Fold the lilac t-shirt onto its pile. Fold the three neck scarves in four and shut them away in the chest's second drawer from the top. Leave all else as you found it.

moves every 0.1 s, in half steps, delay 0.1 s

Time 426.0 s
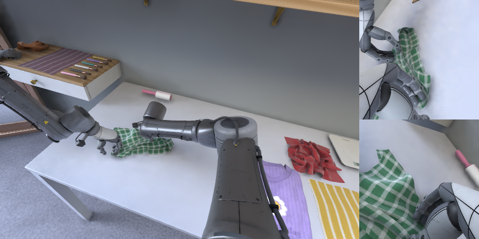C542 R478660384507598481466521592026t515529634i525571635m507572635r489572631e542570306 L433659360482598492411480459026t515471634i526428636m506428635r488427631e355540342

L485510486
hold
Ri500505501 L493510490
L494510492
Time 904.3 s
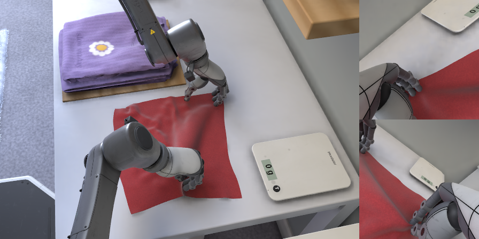C554 R505701355502600501598497517000t518545633i525557636m504554635r489552632e448642262 L520708422474596495405474483072t511493634i525405636m506405635r489405631e436598457

Rt505537479
Rt505537479 Li499499499
Rt505537479
Rt505537479 L463512472
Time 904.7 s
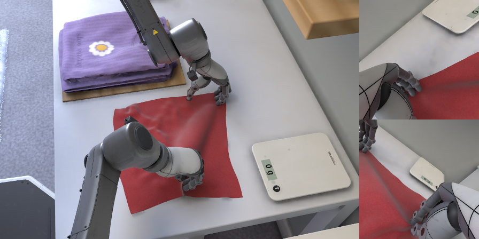C554 R505701355502600501598498517000t518545633i525557636m504554635r489552632e448642262 L521708423474597495405474483072t511493634i525405635m506405635r489405631e436598456

Rt505537479
Rt505537479 Li500501501
Rt505537479 L463512470
Rt505537479
Rt505537479 Li501500500
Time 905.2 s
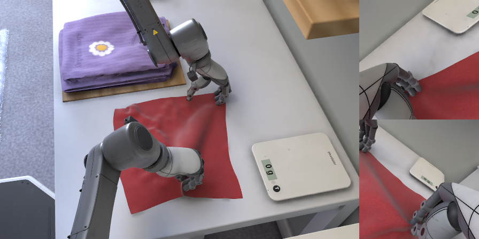C554 R505701355502600501598497517000t518545633i525557636m504554635r489552632e448642262 L521708422474597495405474483072t511493634i524405635m506405635r489405631e436598456

Rt505537479 L463512472
Rt505537479
Rt505537479
Rt505537479 L463510472t500499500i500502500m500502500r500502500
Rt505537479 L463502472t501495500i500505500m500505500r500505500
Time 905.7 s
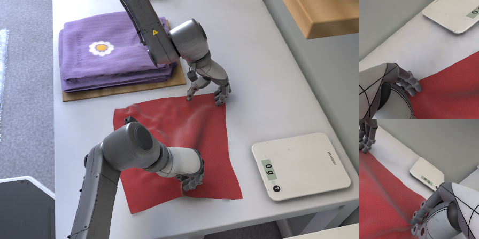C554 R505701355502600501598498517000t518545633i525557636m504554635r489552632e448642262 L521708422474597495405474483072t511493634i525405635m506405635r489405631e436598456

Rt505537479 L463494474i500505500m500505500r500505500
Rt505537479 L459484476496498502500t501496500i500505500m500505500r500505500e515530466
Rt505537479 L454480479500498498500t501496500i500505500m500505500r500505500e512516475
Rt505537479 L452480485503500492500t501496500e508518483
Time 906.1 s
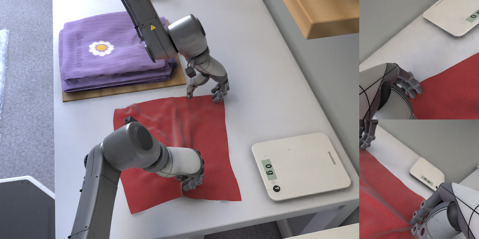C554 R505701355502600501598498517000t518545633i525557636m504554635r489552632e448642262 L519704422475597495405475484061t512488634i525412635m506411635r489411631e436595457

Rt505537479 L446486487503502490500t500491500i500505500e505526493
Rt505537479 L445494491503500490500t500499500i500501500e504528496
Rt505537479 L447494493503500488500t500501500i500499500e504530498
Rt505537479 L447498491503502490500t500502500e506532495
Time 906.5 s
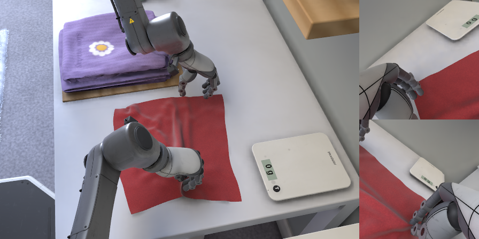C554 R505701355502600501598498517000t518545633i525557636m504554635r489552632e448642262 L512699421485599497403485482052t513483634i525416635m506414635r489414631e432590464

Rt505537479 L447506493503502492500
Rt505537479 L451508497503502492500
Rt505537479 L451510497503504492500
Rt505537479 L449512497503504492500
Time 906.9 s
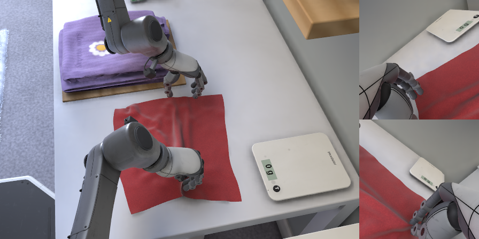C554 R505701355502600501598498517000t518545633i525557636m504554635r489552632e448642262 L503698419495600499401495484054t513484634i525414635m506414635r489414631e427592472

Rt505537479 L451510497501502492500
Rt505537479 L459510496501502494500e509532491
Rt505537479 L468510497502502496500
Rt505537479
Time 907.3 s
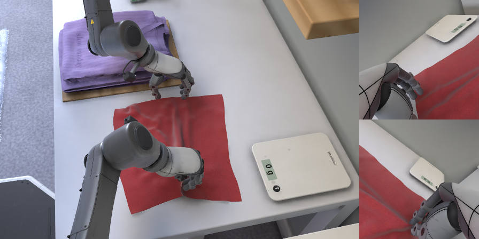C554 R505701355502600501598497517000t518545633i525557636m504554635r489552632e448642262 L496699418502600499401502486054t513484634i525414635m506414635r489414631e424596477

Rt505537479
Rt505537479 L494506501
Rt505537479
Rt505537479
Rt505537479
Rt505537479 L494506503
Rt505537479
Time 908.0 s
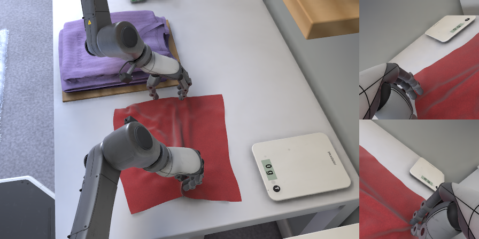C554 R505701355502600501598498517000t518545633i525557636m504554635r489552632e448642262 L495699418503600499401502486054t513484634i525414635m506414635r489414631e423597478

Rt505537479 L492506503
Rt505537479
Rt505537479 L494504501
Rt505537479
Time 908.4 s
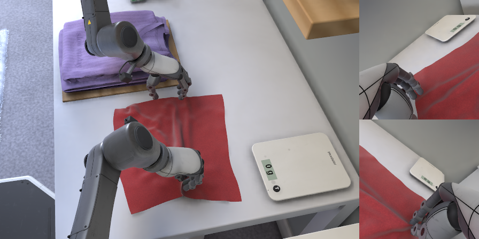C554 R505701355502600501598498517000t518545633i525557636m504554635r489552632e448642262 L494699418503600499401502486054t513484634i525414635m506414635r489414631e423597478

Rt505537479 L494508501t501496500i500504500m500504500r500503500
Rt505537479 L494514501t500495500i500502500m500501500r500504500
Rt505537479 L496520498t501483497i499509499m500505499r500504500
Rt505537479 L496526496502502500500t500499500i500502500m500502500r500502500
Rt505537479 L496528496t500493499i500506499m500504499
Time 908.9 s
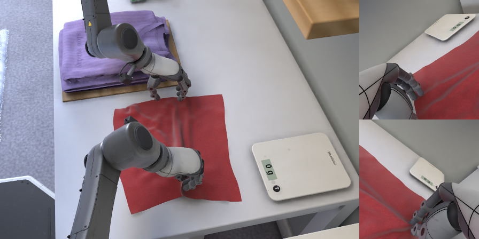C554 R505701355502600501598498517000t518545633i525557636m504554635r489552632e448642262 L494701418502600499401502486043t514477634i525418635m506417635r489417631e423598478

Rt505537479 L494530499t499507501i500498500m500500501
Rt505537479 L494532499500502502500
Rt505537479 L496530498e525536465
Rt505537479 L496526498e525532465
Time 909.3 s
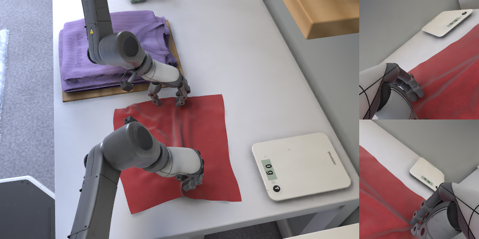C554 R505701355502600501598498517000t518545633i525557636m504554635r489552632e448642262 L495707418502600500401502487042t514478634i524420635m506419636r489418631e424603477

Rt505537479 L494522501
Rt505537479 L494516501502500500500
Rt505537479
Rt505537479
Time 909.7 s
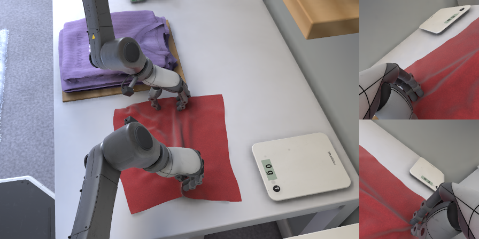C554 R505701355502600501598498517000t518545633i525557636m504554635r489552632e448642262 L495711417502600500401502488045t514480634i524419635m506419636r489418631e424606476

Rt505537479
Rt505537479
Rt505537479 Lt501497500i500502500m500504499r500503500
Rt505537479 Lt501493500i500506500m500508499r500507500
Rt505537479 L496504502t502490501i500509501m500506500r500509500
Rt505537479 Lt501497500i500505500m500505500r500505500
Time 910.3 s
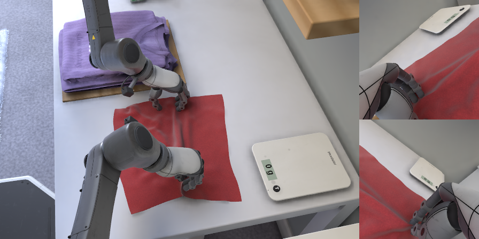C554 R505701355502600501598498517000t518545633i525557636m504554635r489552632e448642262 L495711417502600500401502488035t514475634i524423635m506424635r489423631e424606476

Rt505537479 L496504500t501497500i500504500m500505500r500505500
Rt505537479 L498504500t500494498i500504499m500502499r500505500
Rt505537479 Lt502478494i499512497m500504498r500505500
Rt505537479 L496504500t504467487i498518494m500508497
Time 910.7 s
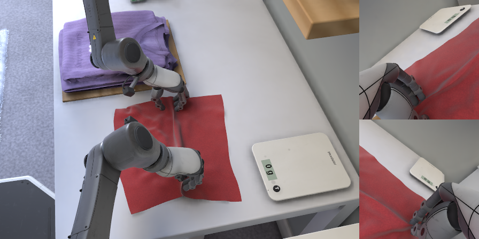C554 R505701355502600501598498517000t518545633i525557636m504554635r489552632e448642262 L496711417502600500401502488022t516468633i524430635m506429635r489430631e424606476

Rt505537479 Lt502474490i499515495r500502500
Rt505537479 Lt500489496i500508498r500503500
Rt505537479 Lt499495499i500505499m500501501r500504500
Rt505537479 Lt498500501i499504500r500505500
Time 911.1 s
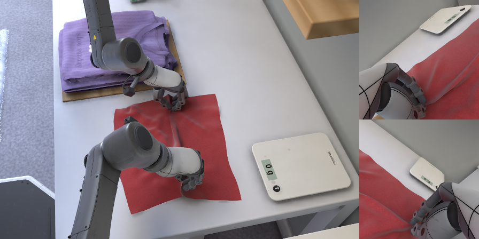C554 R505701355502600501598498517000t518545633i525557636m504554635r489552632e448642262 L496711417503600500401502488000t519450629i525438633m506437632r489434631e425606476

Rt505537479 Lt498504503i499503500m500499502
Rt505537479 Lt498506502i500502500r500503500
Rt505537479 Lt498506502r500503500
Rt505537479 Li500499501
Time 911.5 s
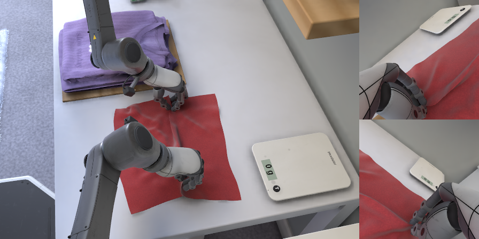C554 R505701355502600501598498517000t518545633i525557636m504554635r489552632e448642262 L496711417503600500401502488002t518455631i524440634m506436634r489439631e425606476

Rt505537479 L496506500t499502501
Rt505537479 L498506502t498506501i500495501m500496501r500495501
Rt505537479 L500506502t497515502i501487501m500489501r500489500
Rt505537479 L500506502t497520502i501482501m500485501r500480500
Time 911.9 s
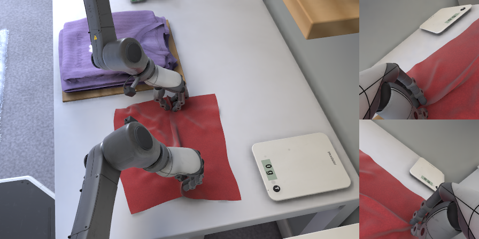C554 R505701355502600501598498517000t518545633i525557636m504554635r489552632e448642262 L496711418502600500401502488011t517461633i524436635m506433635r489437632e425606476

Rt505537479 L500504500t497516500i500485500m500488500
Rt505537479 L500506500t498513500r500490500
Rt505537479 L502506502t499509500
Rt505537479 L500506502
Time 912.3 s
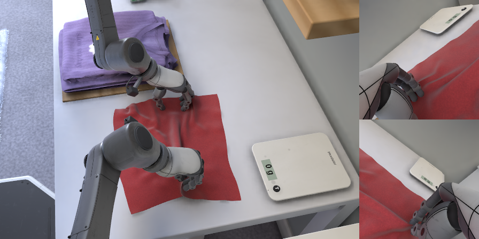C554 R505701355502600501598498517000t518545633i525557636m504554635r489552632e448642262 L498711418502600500401502488044t514479634i525419635m506419635r489419631e425606475

Rt505537479 L500506502t499504500r500499500
Rt505537479 L500506502
Rt505537479 L500506504t500501500
Rt505537479 L498506502t500495500i500502500m500501500r500503500
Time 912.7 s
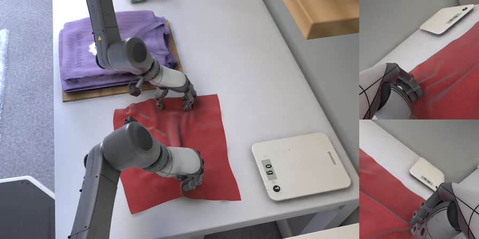C554 R505701355502600501598498517000t518545633i525557636m504554635r489552632e448642262 L499711418502600500401502488050t513485634i525419635m506419635r489418631e425606475

Rt505537479 Lt501487499i500505500m500503500r500506500
Rt505537479 Lt502481497i500508499m500505499
Rt505537479 Lt501483497i500508499m500505499r500504500
Rt505537479 Lt500493499m500504499r500504500
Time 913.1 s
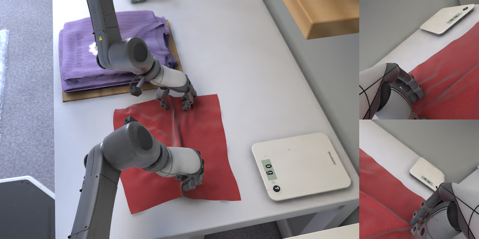C554 R505701355502600501598498517000t518545633i525557636m504554635r489552632e448642262 L500711418502600500401502488030t515470632i525425635m506423635r489424631e425607474

Rt505537479 Lt499501501i500502500m500503500r500505500
Rt505537479 Lt499504502r500505500
Rt505537479 L494500501i500499501
Rt505537479 L494496501t499502501m500501501r500503500
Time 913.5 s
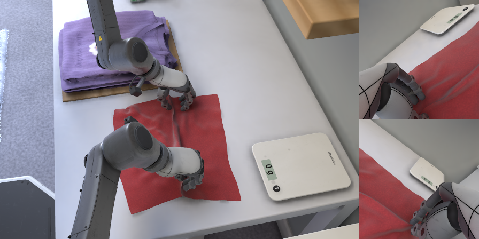C554 R505701355502600501598498517000t518545633i525557636m504554635r489552632e448642262 L500711418503600500401502488025t515469633i525428634m506426634r489429631e425607474

Rt505537479 L488494501
Rt505537479 L480494500t499507500i500495500m500496500r500491500
Rt505537479 L476496498502500504500t498510500i500491500m500492500r500489500e519506472
Rt505537479 L472500497r500489500e518506474
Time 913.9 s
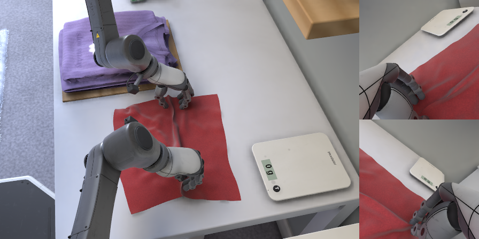C554 R505701355502600501598498517000t518545633i525557636m504554635r489552632e448642262 L498709418502600500401502488033t515474634i525425635m506425635r489426632e425605476

Rt505537479 L472502497e512514481
Rt505537479 L470508499500500500500e514520480
Rt505537479 L474508499e516520478
Rt505537479 L478510500e514520479
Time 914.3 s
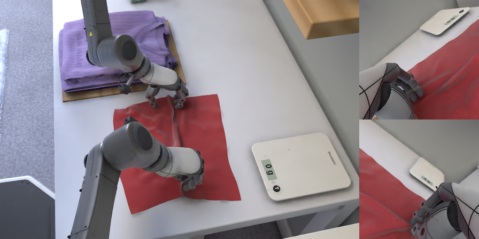C554 R505701355502600501598498517000t518545633i525557636m504554635r489552632e448642262 L493709417502600500401502488045t514480634i525418635m506419635r489418632e424604476

Rt505537479 L486506499e514520479
Rt505537479
Rt505537479
Rt505537479
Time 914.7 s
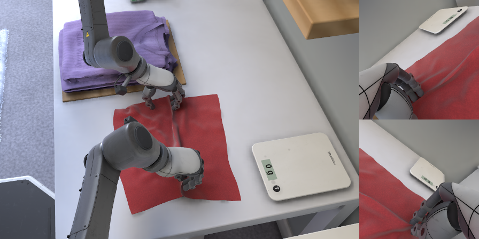C554 R505701355502600501598498517000t518545633i525557636m504554635r489552632e448641262 L491709417502600500401502488045t514480634i525418635m506419635r489418632e423605477

Rt505537479 L494504501
Rt505537479
Rt505537479 L496506500
Rt505537479 L498506500502500500500
Rt505537479 L502508502502500498500
Rt505537479 L504508502
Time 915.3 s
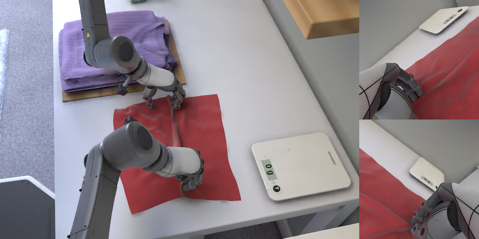C554 R505701355502600501598498517000t518545633i525557636m504554635r489552632e448641262 L491709417502600500401502488045t514480634i525418635m506419635r489418632e424605477

Rt505537479 L500512500502500498500
Rt505537479 L496514500
Rt505537479 L494514501
Rt505537479 L496512500
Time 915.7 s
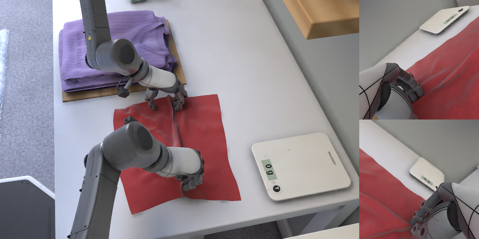C554 R505701355502600501598498517000t518545633i525557636m504554635r489552632e448641262 L493711417504600500401504488045t514480634i525418635m506419635r489418632e424607477

Rt505537479
Rt505537479 Lt500499501
Rt505537479
Rt505537479
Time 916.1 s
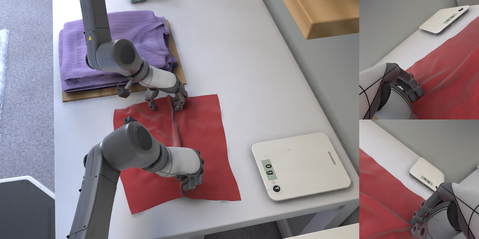C554 R505701355502600501598497517000t518545633i525557636m504554635r489552632e448641262 L493711417504600500401504488046t513481634i525418635m506419635r489418632e424607476

Rt505537479 Lt500498500
Rt505537479 Lt501496500i500503500m500503500r500504500
Rt505537479 L492510501500500500500t501493500i500507500m500505500r500505500
Rt505537479 L494510503t502489500i500509500m500505500r500506500
Rt505537479 L500510502t501494500i500505500m500505500r500506500
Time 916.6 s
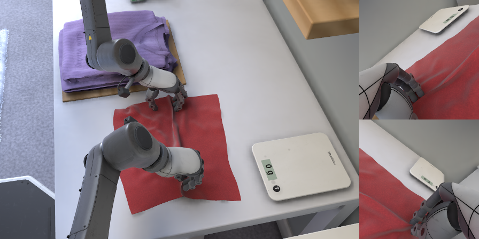C554 R505701355502600501598497517000t518545633i525557636m504554635r489552632e448641262 L493711417503600500401503488042t514479634i525422635m506422635r489421632e424607476

Rt505537479 L502510502t501495500i500504500m500505500r500505500
Rt505537479 L500510500t501493498i500503499m500502499r500505500
Rt505537479 L500510500t502476494i499512497m500505498r500505500
Rt505537479 L502510502t504465487i498518494m500508497
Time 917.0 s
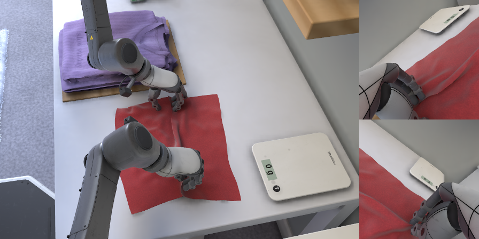C554 R505701355502600501598497517000t518545633i525557636m504554635r489552632e448641262 L494711417503600500401503488029t515473634i525429635m506428635r489428632e424607476

Rt505537479 L502506502t502473489r500503500
Rt505537479 L500504500t500490496i500507498m500505499r500504500
Rt505537479 L498504500t498502502i500502500m500501501
Rt505537479 Lt497507504i500501501m500499502r500503500
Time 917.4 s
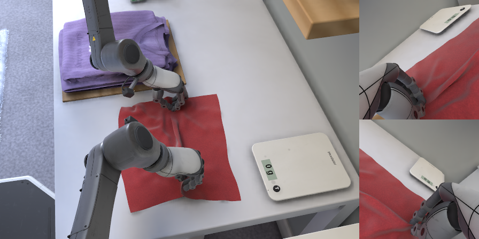C554 R505701355502600501598498517000t518545633i525557636m504554635r489552632e448641262 L496712417504600500401504488000t519448627i524439632m506435632r489433632e424608476

Rt505537479 Lt497508504r500503500
Rt505537479 Lt496519505i501490502m500494502r500493500
Rt505537479 Li501487502m500493502
Rt505537479 Li501487502m500493502
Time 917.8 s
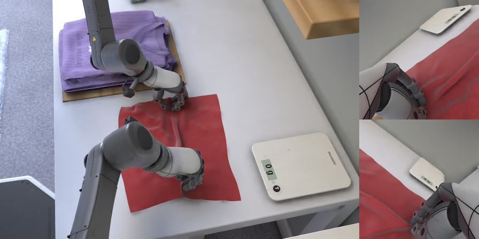C554 R505701355502600501598498517000t518545633i525557636m504554635r489552632e448641262 L496711417504600500401504488007t517459632i524437634m506434634r489435632e424608476

Rt505537479 Lt499507501i500497500m500498500
R496498498500500500500t505537479 L496500500500500500500t499506502i500501500
Rt505537479 Lt499506502i500503500
Rt505537479 Lt500502501
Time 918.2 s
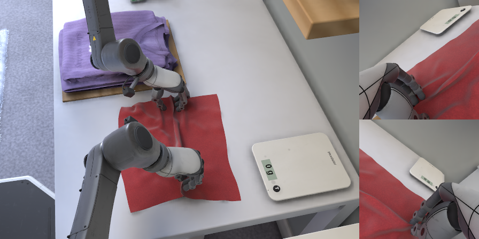C554 R505701355502600501598497517000t518545633i525557636m504554635r489552632e448641262 L496711417504600500401504488026t515470634i525427635m506428635r489428632e424607476

Rt505537479 Lt500499500
Rt505537479 Lt500498499
Rt505537479 L494504501
Rt505537479
Rt505537479
Rt505537479 L494508501502500502500
Rt505537479 L494512501
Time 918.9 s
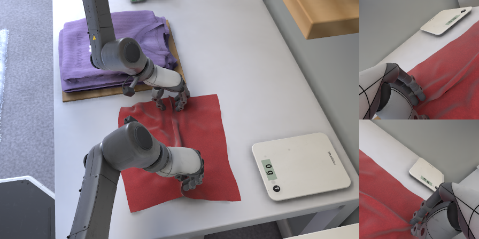C554 R505700355502600501598497517000t518545633i525557636m504554635r489552632e448641262 L496710417504600500401504488026t515470634i525429636m506428635r489428632e424607476

Rt505537479
Rt505537479 Lt500499500
Rt505537479
Rt505537479
Rt505537479 Lt500498500i500503500m500502500r500503500
Rt505537479 L496508500t501496500i500505500m500505500r500506500
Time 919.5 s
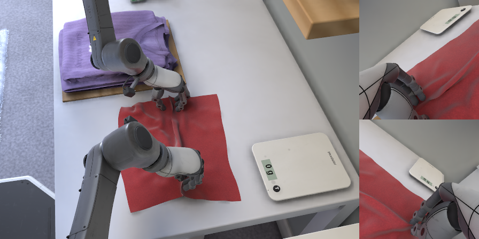C554 R505700355502600501598497517000t518545633i525557636m504554635r489552632e448641262 L496711417503600500401503488025t515470634i525429636m506428635r489428632e424607476

Rt505537479 L498510500i500506500
Rt505537479 L500508500t501496500i500506500m500505500r500506500
Rt505537479 L500508502i500506500m500505500r500506500
Rt505537479 L500508502t501497500i500506500m500505500r500506500
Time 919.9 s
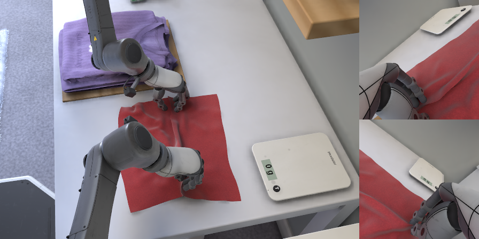C554 R505700355502600501598497517000t518545633i525557636m504554635r489552632e448641262 L497711417503600500401503488016t516467634i525435636m506434635r489435632e424607475

Rt505537479 L498508502t501496500i500506500m500505500r500506500
Rt505537479 L498508502i500506500m500505500r500506500
Rt505537479 L498508502t501496500i500506499m500505500r500506499
Rt505537479 Lt501496501i500507499m500505500r500506499
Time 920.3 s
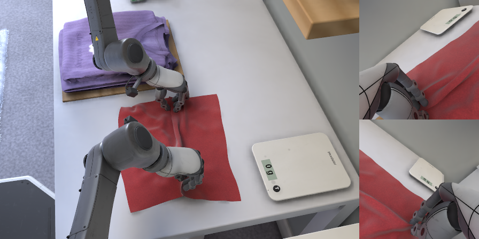C554 R505700355502600501598497517000t518545633i525557636m504554635r489552632e448641262 L498711417504600500401503488006t516463634i525443636m506440635r489443632e425607475

Rt505537479 Lt501496500m500505500
Rt505537479 L494510501502500502500t501494500m500506500
Rt505537479 Lt501493500
Rt505537479
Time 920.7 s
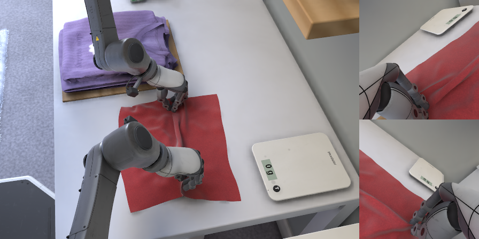C554 R505700355502600501598497517000t518545633i525557636m504554635r489552632e448641262 L498711417503600500401503488000t517460635i525449635m506447636r489449631e425607475

Rt505537479 Lt501491499
Rt505537479 Lt501492498i499502499m500502499
Rt505537479 Lt503476490i496510495m499506496
Rt505537479 Lt505462481i494518491m499511494
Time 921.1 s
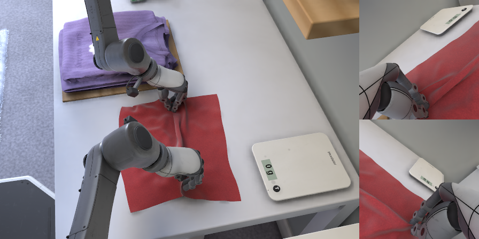C554 R505700355502600501598497517000t518545633i525557636m504554635r489552632e448641262 L498711417503600500401503488000t517458636i525448635m506448636r489449631e425607475

Rt505537479 Lt506455475i493522488m499512493
Rt505537479 Lt506457476
Rt505537479 Lt505461477
Rt505537479 L494504501t505462477
